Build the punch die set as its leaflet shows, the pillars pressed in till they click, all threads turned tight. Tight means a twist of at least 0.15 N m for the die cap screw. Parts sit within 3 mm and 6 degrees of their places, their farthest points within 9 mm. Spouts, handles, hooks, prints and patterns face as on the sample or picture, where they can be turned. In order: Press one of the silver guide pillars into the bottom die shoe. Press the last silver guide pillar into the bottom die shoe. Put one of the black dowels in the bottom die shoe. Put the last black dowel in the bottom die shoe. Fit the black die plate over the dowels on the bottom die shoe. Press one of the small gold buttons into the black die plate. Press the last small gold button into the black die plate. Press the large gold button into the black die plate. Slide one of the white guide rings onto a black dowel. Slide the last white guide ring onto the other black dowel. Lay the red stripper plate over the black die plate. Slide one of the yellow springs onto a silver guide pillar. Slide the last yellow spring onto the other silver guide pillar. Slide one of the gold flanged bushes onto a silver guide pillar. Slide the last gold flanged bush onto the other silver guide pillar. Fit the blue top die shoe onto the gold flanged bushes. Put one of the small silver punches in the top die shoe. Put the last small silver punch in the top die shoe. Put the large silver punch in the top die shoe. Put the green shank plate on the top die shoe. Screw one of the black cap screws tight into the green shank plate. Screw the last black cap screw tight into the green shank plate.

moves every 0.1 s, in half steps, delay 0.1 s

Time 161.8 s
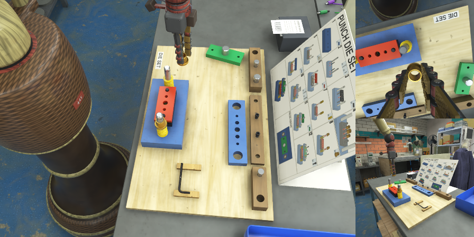C557 R488677424501600500529500596026e423523416

R440490487
R465508491500498503500
R486516497
R496512498
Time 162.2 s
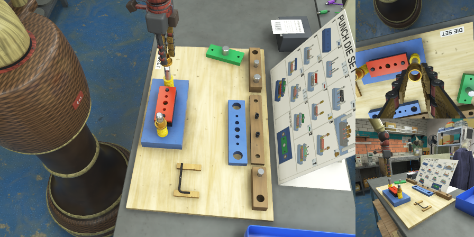C557 R480678422500600500527500596026e420522415

hold
hold
R493494498
hold
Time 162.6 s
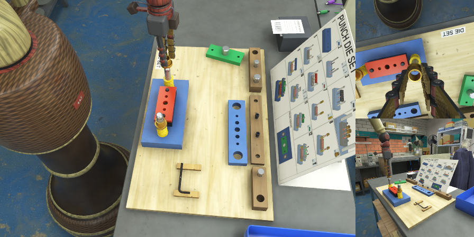C557 R479678422500600500527500596026e420522415

hold
hold
R499498499
hold
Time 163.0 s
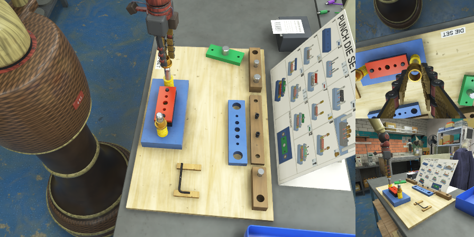C557 R480678422500600500527500596026e420522415

hold
hold
R497506497
R499516499
R499520499
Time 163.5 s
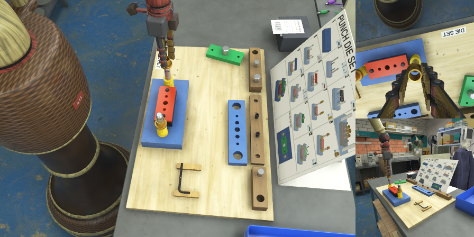C557 R479680422500600500527500596026e422523415

R499522499
R499528499
R496538498
R496544498
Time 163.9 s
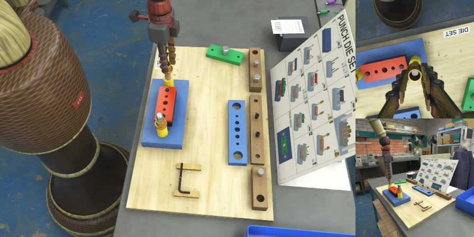C557 R480687422500600500527500596026e426527416

R496544498501500499512
R496534498
R496520498
R496506498
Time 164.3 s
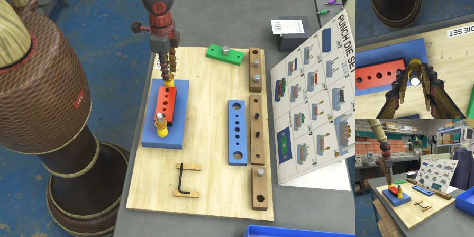C557 R480696422500600500527500596027e431533416

hold
hold
hold
hold
hold
